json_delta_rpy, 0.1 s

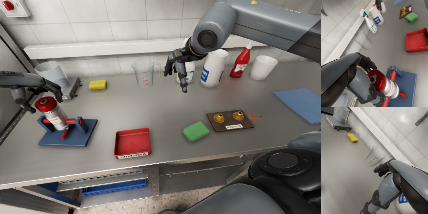R 481 -252 226, 0 0 -100, 100 5 0, 96, tips 17 -13 122, 29 106 123, 6 107 125, -18 107 121. L 590 203 187, -1 2 -100, -41 91 2, 65, tips 17 -6 124, 27 -87 125, 6 -88 124, -13 -40 67. Base. Head -24 46. Camera 123 -32 512, 64 -28 -72, -40 -92 0

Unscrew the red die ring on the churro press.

{"left": {"position": {"x": 0.1, "y": 0.5, "z": 0.2}, "rotation": {"roll": 0.0, "pitch": 0.0, "yaw": -12.4}}}
